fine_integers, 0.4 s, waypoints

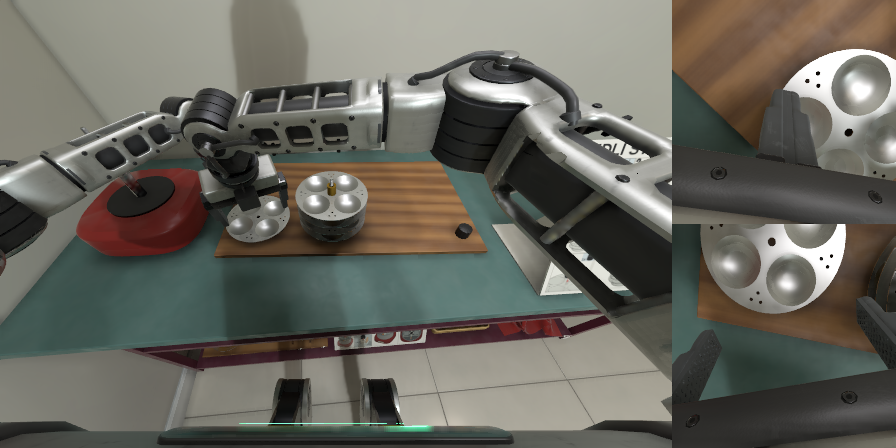R 431 164 123, 25 11 -96, 42 -91 1, 110. L 574 227 66, 18 -24 -95, -80 -60 0, 0. Base. Head 0 50. Camera 117 0 453, 64 0 -77, 0 -100 0
43150,16444,12301,-29904,-6581,-4101,10972,57391,22729,6568,26602,-13305,4054,0,0,0,0,-15,8715

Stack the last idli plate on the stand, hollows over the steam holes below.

43178,16581,6167,-29867,-6580,-4137,10972,59352,23301,5667,24855,-16753,3003,0,18,-2,3,-20,8709
